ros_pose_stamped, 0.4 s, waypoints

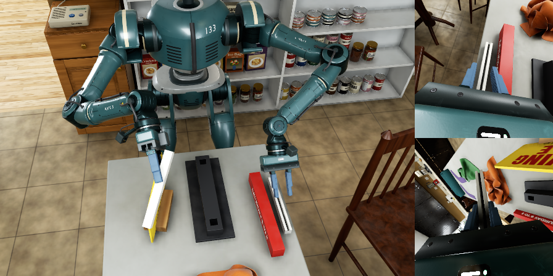R 622 -148 257, 81 12 -58, -59 21 -78, 21. L 583 219 67, 70 2 -71, 1 -100 -2, 32. Base. Camera 1253 -115 1045, -69 10 -72, 15 99 0
right_pose: {position: {x: 0.6224, y: -0.1478, z: 0.2574}, orientation: {x: -0.580, y: 0.673, z: -0.244, w: 0.389}}
right_gripper: {position: 0.0213}
left_pose: {position: {x: 0.5833, y: 0.2194, z: 0.0667}, orientation: {x: -0.925, y: 0.000, z: -0.380, w: 0.011}}
left_gripper: {position: 0.0318}
base: {forward: 0.0000, left: 0.0000, turn_left: 0.000}

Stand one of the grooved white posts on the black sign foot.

right_pose: {position: {x: 0.6350, y: -0.0648, z: 0.2456}, orientation: {x: -0.353, y: 0.861, z: -0.103, w: 0.350}}
right_gripper: {position: 0.0003}
left_pose: {position: {x: 0.5833, y: 0.2194, z: 0.0669}, orientation: {x: -0.925, y: 0.000, z: -0.379, w: 0.011}}
base: {forward: -0.0007, left: 0.0001, turn_left: 0.000}
